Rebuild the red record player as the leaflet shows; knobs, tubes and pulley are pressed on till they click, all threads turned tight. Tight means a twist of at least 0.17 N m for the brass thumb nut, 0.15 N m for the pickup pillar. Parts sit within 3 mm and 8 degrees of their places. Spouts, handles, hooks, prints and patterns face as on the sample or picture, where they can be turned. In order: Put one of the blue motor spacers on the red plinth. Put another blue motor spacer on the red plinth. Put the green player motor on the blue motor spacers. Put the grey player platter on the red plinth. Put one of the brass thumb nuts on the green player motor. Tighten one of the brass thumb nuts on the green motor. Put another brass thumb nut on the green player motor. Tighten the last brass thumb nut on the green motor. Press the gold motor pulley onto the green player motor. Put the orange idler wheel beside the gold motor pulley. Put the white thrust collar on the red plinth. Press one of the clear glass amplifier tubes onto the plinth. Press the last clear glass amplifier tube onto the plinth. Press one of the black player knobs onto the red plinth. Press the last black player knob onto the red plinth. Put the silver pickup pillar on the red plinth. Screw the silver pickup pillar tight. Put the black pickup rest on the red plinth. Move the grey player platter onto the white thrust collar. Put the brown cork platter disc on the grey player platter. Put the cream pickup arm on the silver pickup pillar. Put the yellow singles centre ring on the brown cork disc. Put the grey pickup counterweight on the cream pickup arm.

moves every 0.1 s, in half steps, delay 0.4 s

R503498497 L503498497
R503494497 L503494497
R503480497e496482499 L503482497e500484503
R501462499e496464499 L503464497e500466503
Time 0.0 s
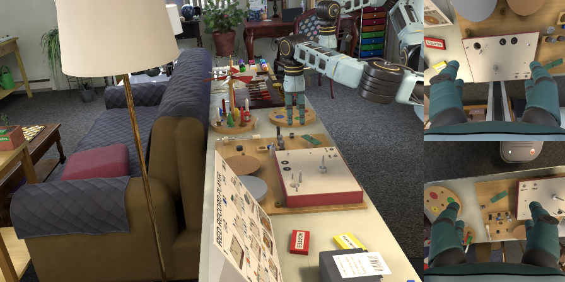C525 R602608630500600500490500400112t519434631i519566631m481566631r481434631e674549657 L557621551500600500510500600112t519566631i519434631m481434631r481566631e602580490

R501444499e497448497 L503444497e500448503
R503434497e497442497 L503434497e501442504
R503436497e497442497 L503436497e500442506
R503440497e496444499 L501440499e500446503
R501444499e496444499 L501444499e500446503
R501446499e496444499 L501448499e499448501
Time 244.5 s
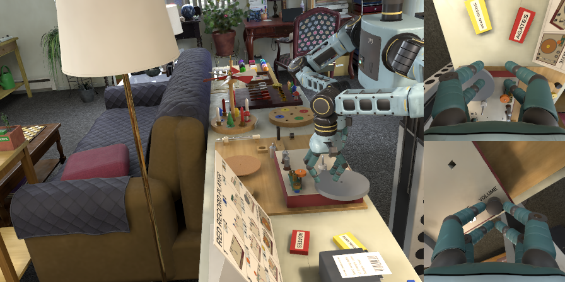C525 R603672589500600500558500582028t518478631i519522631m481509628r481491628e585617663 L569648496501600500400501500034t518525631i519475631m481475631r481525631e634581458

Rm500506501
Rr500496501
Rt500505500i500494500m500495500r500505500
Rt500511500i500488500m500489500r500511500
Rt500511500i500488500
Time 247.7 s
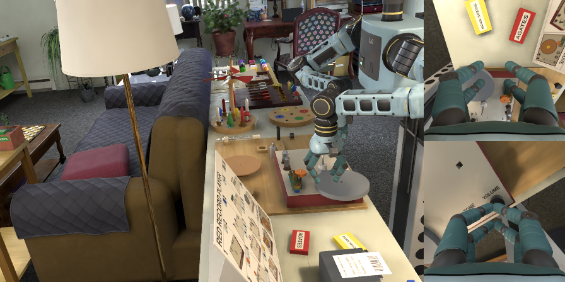C525 R602670588498600500557501582000t518493627i519504627m481505629r481494629e584616663 L569648496501600500400501500034t518525631i519475631m481475631r481525631e634580458

Rt500493503i500511504m500510502r500491502 L478506526504484501500
R499502513500496497500t500492503i500510503 L450514549508468500500
R485494527500490497500t500492503i500509503 L418524574513450501500
R466482553500480497500t500492503i500509503r500497501 L393530591518434504500
R444468582500468497500 L376536600520426508500
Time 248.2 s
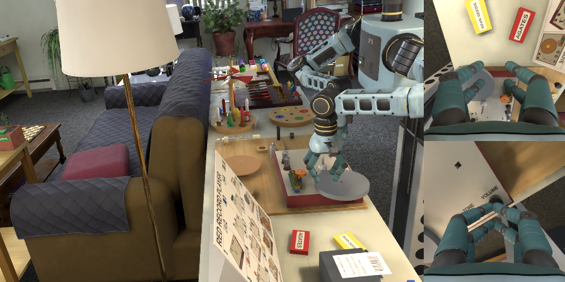C525 R603670589499600500557501582000t518492629i519505628m481506629r481493629e584616663 L569648496500600500400500500034t518525631i519475631m481475631r481525631e634580458

R428452603501458499500t501500500i500501500 L366536599521422512500
R423444615501450499500t500502499 L363536593520420514500
R418440620501448499500t500503499 L363536585520420517500
R416440622501446499500 L363538576517422517500
R416440622501448499500 L364538566515426520500
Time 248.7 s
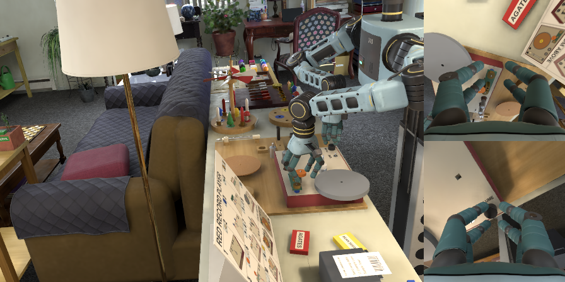C525 R598667596500600500550500587017t518482632i519516632m481515631r481486631e584611671 L553653510498600509406501466034t518525631i519475631m481475631r481525631e613574462

R419442619501448499500 L367538558512430520500
R430450605501454499500 L372538549510434521500
R445460580500464500500 L379540542509436520500
R464474554500476500500 L386542535507442518500
R481486529 L393544528505446518500
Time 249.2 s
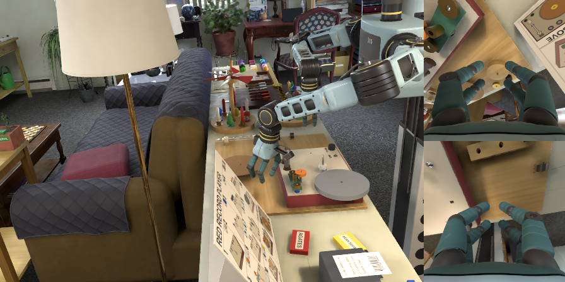C525 R581656619501600500516499599014t519485631i519515631m481515631r481485631e593594694 L525661526482597515437501423034t518525631i519475631m481475631r481525631e590576476

L408544520502456516500
L431544514502466513500
L456536508500476508500
L479522502
L492510500
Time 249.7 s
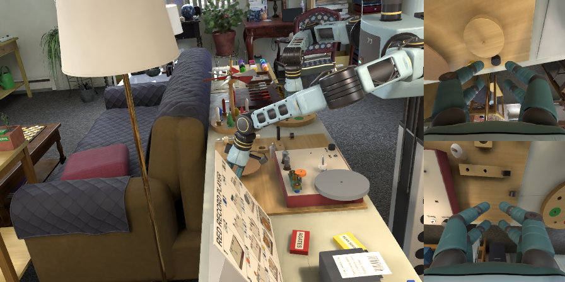C525 R570648635502600500492500600014t519485631i519515631m481515631r481485631e603586703 L499669535466594509475501403034t518525631i519475631m481475631r481525631e577584494

hold
L501500499
hold
hold
hold
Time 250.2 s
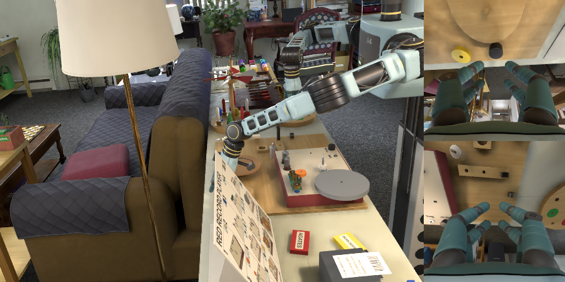C525 R570648636502600501492500600014t519485631i519515631m481515631r481485631e604586703 L490676537461592504491500400034t518525631i519475631m481475631r481525631e573591505

R503498497 L503498497
hold
L503498497
hold
R501500499
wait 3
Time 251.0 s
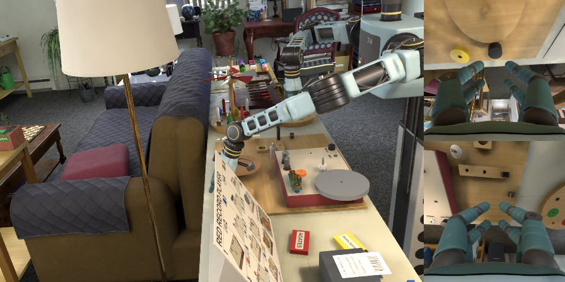C525 R570648635502600501492499600014t519485631i519515631m481515631r481485631e603586703 L489676536460592503491500400034t518525631i519475631m481475631r481525631e573591505

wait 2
L504514499501500501500
L506528497
L506540497
L503538497t500494500i500505500m500505500r500494500
L503528497t500498500i500502500m500502500r500498500
L503516500t500495499i500507499m500507499r500493499
L503506500t500495500i500504500m500504500r500495500
L503502500i500504500m500504500
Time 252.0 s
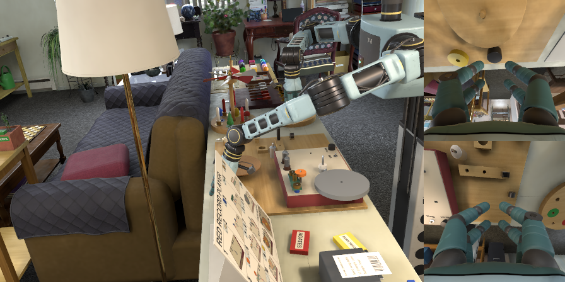C525 R570648635502600501492499600014t519485631i519515631m481515631r481485631e603586703 L490680536460591504491500400034t518525631i519475631m481475631r481525631e574593506

Lt500501500i500499500m500504500r500496500
Li500499500m500504500r500496500
Lm500504500
Lt500498500i500502500m500501500r500499500
Lt500494499i500508498m500505498r500495498
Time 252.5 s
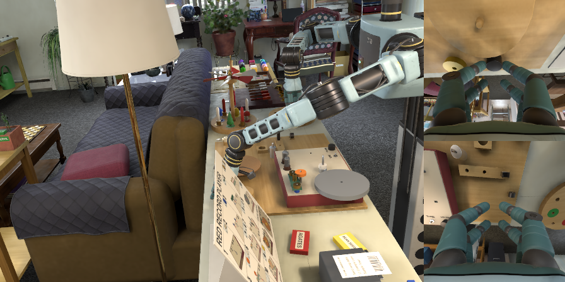C525 R570648635502600501492499600014t519485631i519515631m481515631r481485631e603586703 L490684536460591504491500400023t518519631i519479631m481481631r481518631e574596508

Lt500491497i500513496m500509496r500490496
L506486500499502501500t500491497i500513496m500510496r500490496
L508464500499504501500t500491497i500514495r500492497
L524432507500516500500
L551402516500534500500e514422425
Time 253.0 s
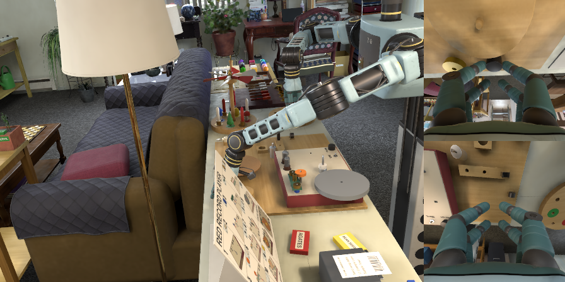C525 R570648635502600501492499600014t519485631i519515631m481515631r481485631e603586703 L490684536460591504491500400023t518519631i519480631m481486630r481513630e574596508

L584390528500558500500
L615396539500578500500
L635414547501594499500
L647430552501602499500
L650446555501606499500
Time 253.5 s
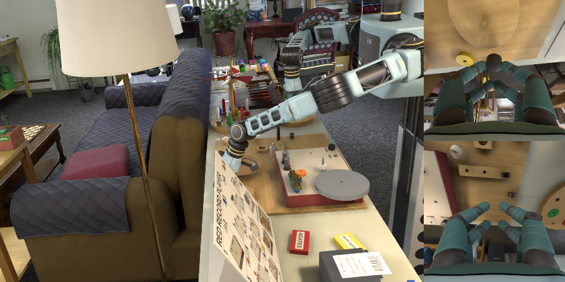C525 R570648635502600501492500600014t519485631i519515631m481515631r481485631e603586703 L494673538459591508480499402022t518518630i519480631m481493627r481506627e575589501

L651456556500608497500
Re499502499 L651464556500608497500e535490464
L651472556500610497500e525496474
L651476556501608499500e517498486
L648480556501608499500e503500500
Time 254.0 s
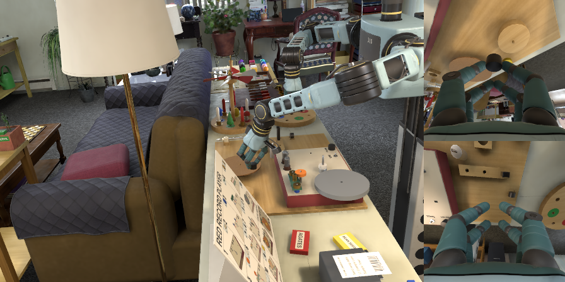C525 R570648635502600501492500600014t519485631i519515631m481515631r481485631e603586703 L518658546470591528430499428022t518518630i519480631m481493627r481506627e585577482

Re497494500 L645486557501606499500
L641490555500604497500
L638492552500600497500
L634496551500596497500
L630502550500592497500
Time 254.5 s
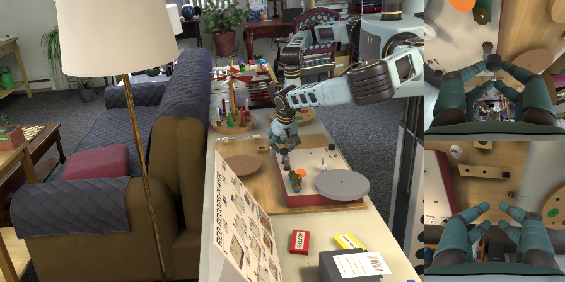C525 R570648635502600501492499600014t519485631i519515631m481515631r481485631e603586703 L551652559499591541400499502022t518518630i519480631m481493627r481506627e590576476

L623508549501588499500
L617514546501582499500
L611522543501576499500
L601532539501570499500
L588546535501562499500
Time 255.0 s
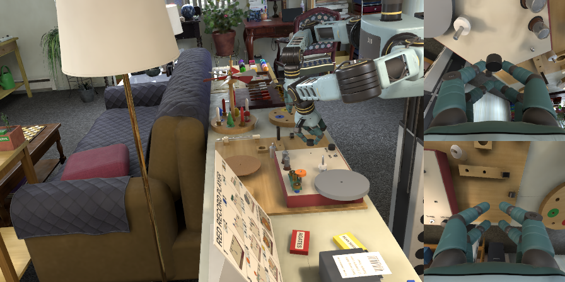C525 R570648635502600501492499600014t519485631i519515631m481515631r481485631e603585703 L578651570526592531423500564022t518518630i519480631m481493627r481506627e585576482

L567554526501548499500e469530570
L546558516500532500500
L527548507500516500500
L514530503
hold
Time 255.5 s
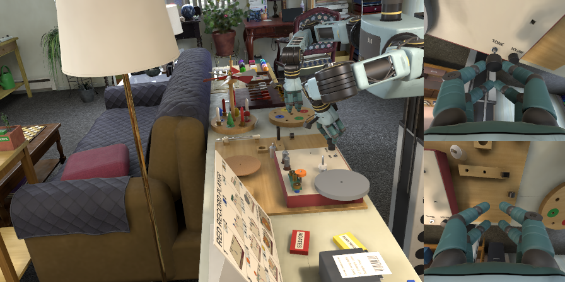C525 R570648635502600501492499600014t519485631i519515631m481515631r481485631e603585703 L599658578538591515464500593022t518518630i519480631m481493627r481506627e576581496

hold
hold
hold
hold
hold
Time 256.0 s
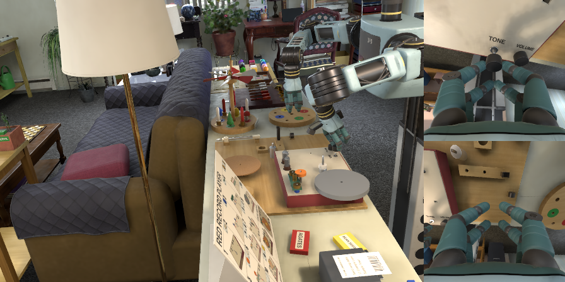C525 R570648635502600501492499600014t519485631i519515631m481515631r481485631e603586703 L604665579540591511474500597022t518518630i519480631m481493627r481506627e573585504

hold
L501500499
L499504499497502500500
L499508499
L499510499494500500500
L499510499
L501512499497500500500
L501512499
L504512499
L501512499
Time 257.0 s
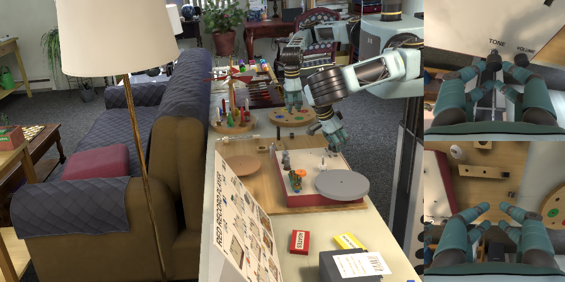C525 R570648635502600501492500600014t519485631i519515631m481515631r481485631e603586703 L603666579540591509475502597022t518518630i519480631m481493627r481506627e573586505

L501512499
L501512499
L501512499
L501510499
hold
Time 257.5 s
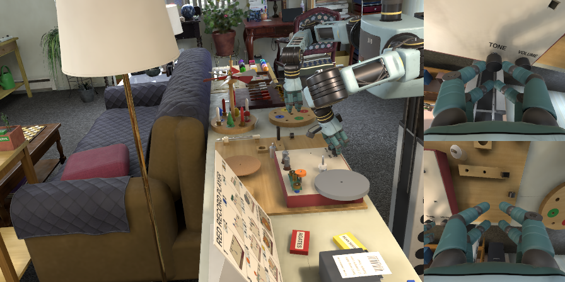C525 R570648635502600501492500600014t519485631i519515631m481515631r481485631e603586703 L603669579540591508475503597022t518518630i519480631m481493627r481506627e572587506

L501504499
hold
hold
L501500499t500496499i500507498m500501500r500499500
Lt501500500i500501500m500501500r500501500
L501498499t500502500i500498500m500498500r500502500
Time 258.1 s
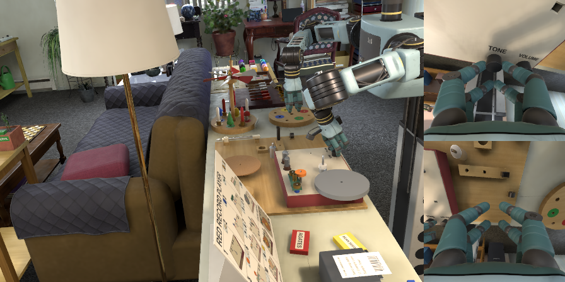C525 R570648635502600501492500600014t519485631i519515631m481515631r481485631e603586703 L603671579540591508475503597022t518518630i519480631m481493627r481506627e572588506

Lt500504500i500496500m500496500r500504500
L504496499499500507500t500504500m500495500r500504500
L504494499497500514500
L506492500496500521500t500501500i500501500m500492502r500509502
L506494500496500524500i500501500m500491502r500511502
L506494500495498526500m500491502r500510502
L507494498495498526500m500494502r500507502
L506494500495500526500
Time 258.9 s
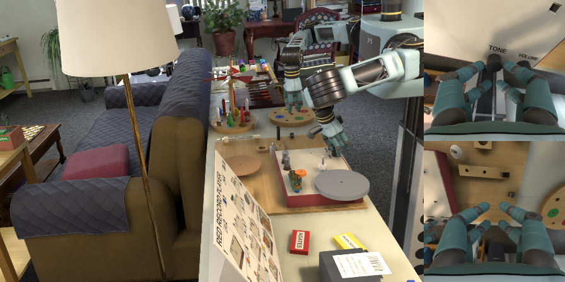C525 R570648635502600501492499600014t519485631i519515631m481515631r481485631e603586703 L603670579536593507475502597031t519523631i519476631m481488628r481511628e572587507

L506494500495500526500m500498501
L506494500495500526500
L507494498495500526500m500499500r500501500
L507494498496500524500
L507494498495500523500
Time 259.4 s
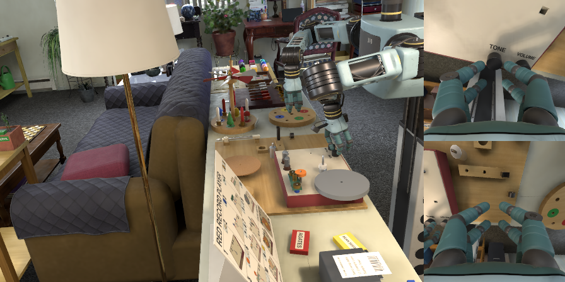C525 R570648635502600501492499600014t519485631i519515631m481515631r481485631e603586703 L603669579519598504474501596030t519523631i519477631m481478631r481522631e571583511

hold
hold
L501500499500500503500
L501500499t500495500i500505500m500505500r500495500
Lt500489500i500511500m500511500r500489500
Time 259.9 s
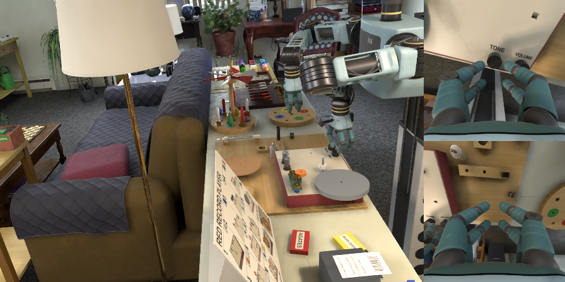C525 R570648636502600501492500600014t519485631i519515631m481515631r481485631e603586703 L604668579504600501474500596030t519523631i519477631m481477631r481523631e569581518

Lt500489500i500511500m500511500r500489500
Lt500497499i500506498m500506498r500494498
Lt500487494i500521490m500521490r500479490
Lt500497499i500506498m500506498r500494498
Lt500488495i500518492m500517492r500482492
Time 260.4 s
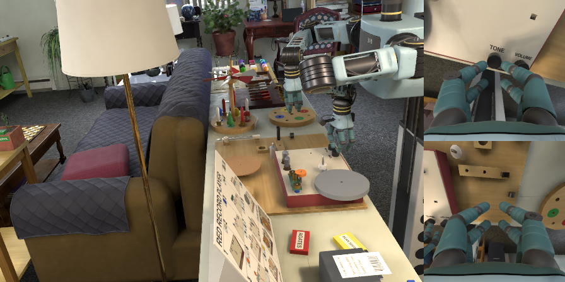C525 R570648635502600501492500600014t519485631i519515631m481515631r481485631e603586703 L604668579500600500473500596021t519518631i519481631m481481631r481519631e569581520

Lt500488495i500518491m500519490r500481490
Lt500504502i500494503m500495503r500505503
Lt500503502i500495502m500497502r500504502
Lt500505502i500494503m500495502r500505502
L501502499t500498499i500504499m500504498r500496498
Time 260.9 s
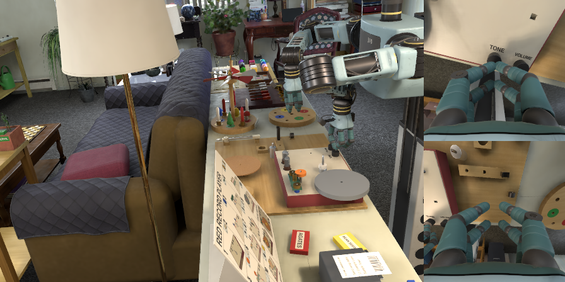C525 R570648636502600501492500600014t519485631i519515631m481515631r481485631e603586703 L604668579500600500473500596000t519508628i519495627m481494628r481506628e569581520

Lt500490496i500515493m500514493r500485493
Lt500486493i500521488m500520489r500479489
L503502497t500505502i500494503m500494503r500506503
L503506497t500505502i500492503
L503512497t500504502i500492503
L501516499
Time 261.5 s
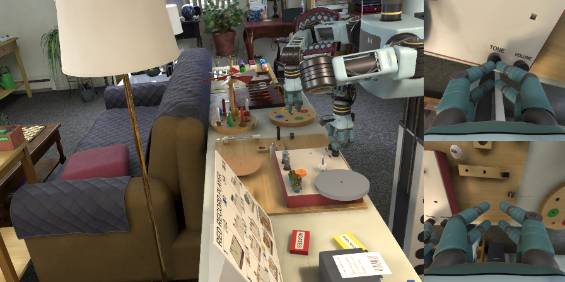C525 R570648636502600501492500600014t519485631i519515631m481515631r481485631e603586703 L604668579500600500473500596000t519510629i519494629m481493629r481507629e569581520

L501520499t500502501i500498501m500500499r500500499
L501524499t500498499i500504499m500507497r500493497
L501526496t500495498i500511496m500513494r500487494
L501528496t500490496i500518492m500519491r500481491
L501526496t500486494i500522489m500520489r500479489
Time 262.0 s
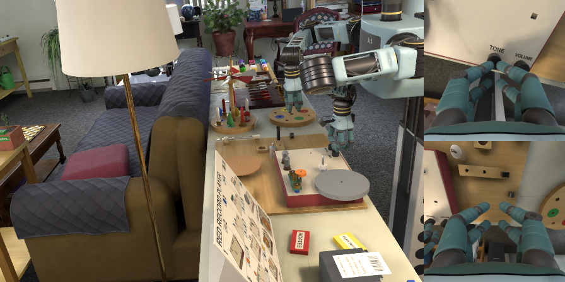C525 R570648636502600501492500600014t519485631i519515631m481515631r481485631e603585703 L604669579500600500474500596003t519511630i519492630m481489631r481511631e569582520

Lt500487495i500519489m500521488r500479487
Lt500487495i500519489m500522487r500478487
hold
hold
L503514491m500521487e500500503
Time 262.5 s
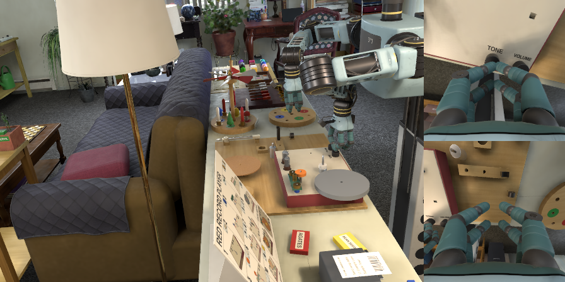C525 R570648636502600500492500600014t519485631i519515631m481515631r481485631e603586703 L604670580498600501474499597000t519508627i519497627m481495628r481505629e569582521

L503506491r500479487e499494499
L503504491t500492498i500512494m500514492r500486492e500496500
L503502491t500500502i500499501m500501499r500499499
L504486493t500506503i500489503m500492502r500509502
R501500496501498501500t500494500i500506500m500506500r500493500 L498466490499496499500t500507503i500488503m500491502r500509502
R497504492501488501500t500490500i500509500m500510500r500490500 L477444475499480499500t500507502
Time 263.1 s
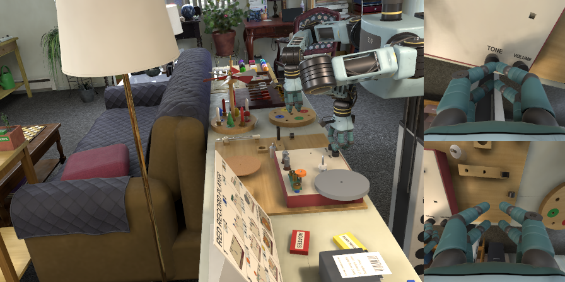C525 R570648636502600501492500600014t519485631i519515631m481515631r481485631e603586703 L604670580498600501474499597000t519508627i519497627m481495628r481505629e569582521

R488510486500474500500 L451432453499460499500t500503501
R474520475500452500500 L426436426500438497500i500498501m500498501
R461530465500432500500 L412448404501422499500t500499500
R452538457500418503500 L406460387500410500500
R450540454499410501500 L410468377499406499500
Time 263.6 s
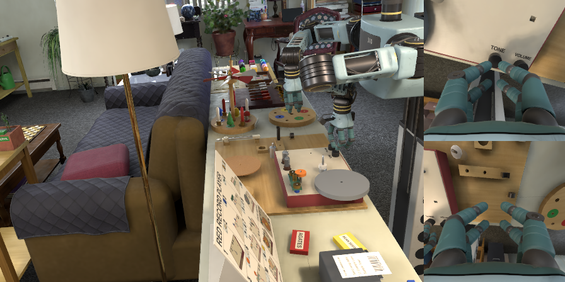C525 R570648635502600501490499600023t519480631i519520631m481519631r481481631e602586703 L603666578499600500471500596012t518515631i519487630m481487630r481513630e569579518

R447542454499406501500 L418472371499404499500e598482364
R447542454499406501500 L428474367499404499500e609490375
R447542454497406503500 L438476363499404499500e618500389
R447542454497406503500 L448478358499404499500e627510400
R448540456497408503500 L459480358499408499500
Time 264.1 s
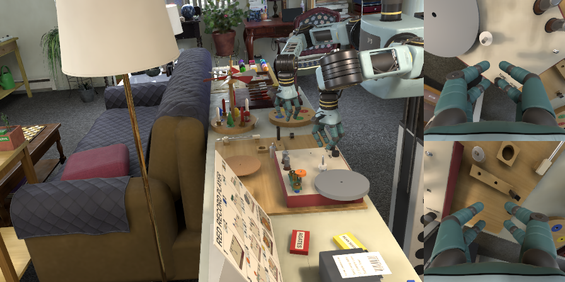C525 R563653630501600502453499588033t519475631i519524631m481525631r481476631e594589696 L588656563500600501432500573014t518515631i519485631m481485631r481514631e579571490

R451538459499414501500 L468482363500414500500
R460530467499430501500 L479486386499430499500
R471524478499448501500 L488490414497448500500
R484514488499468501500 L495492451497468500500
L500496477
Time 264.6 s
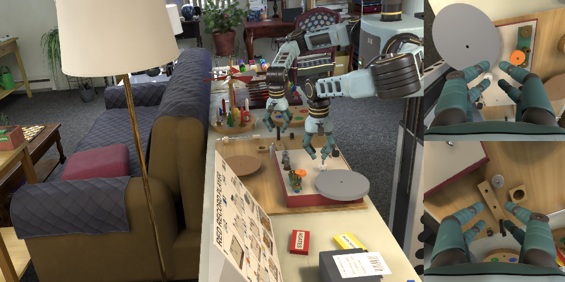C525 R552662620500600501409500541033t519475631i519524631m481525631r481475631e585592686 L574651536501600502401501516014t518515631i519485631m481485631r481514631e604571467

hold
hold
hold
hold
hold
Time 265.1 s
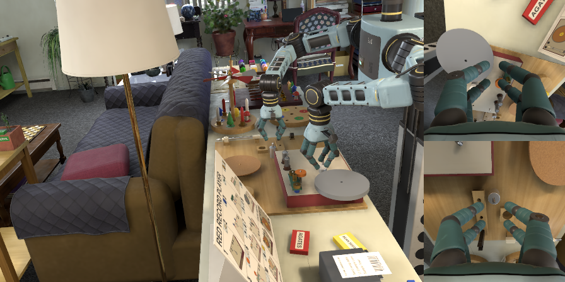C525 R545667615500600501400500501033t519475631i519524631m481525631r481475631e581594679 L570648517501600503403501475014t518515631i519485631m481485631r481514631e619575460

R503498503
L501500504
R501498504
hold
hold
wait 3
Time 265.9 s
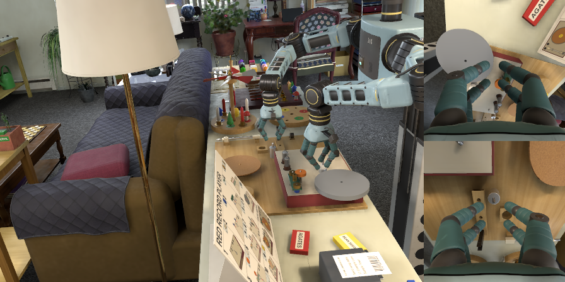C525 R545667615500600500400500500033t519475631i519524631m481525631r481475631e581594680 L570648516501600502404501474014t518515631i519485631m481485631r481514631e619575460

hold
R504512501
R504526501
R504536501
R504538501
R504536501
R503534503
R501532501
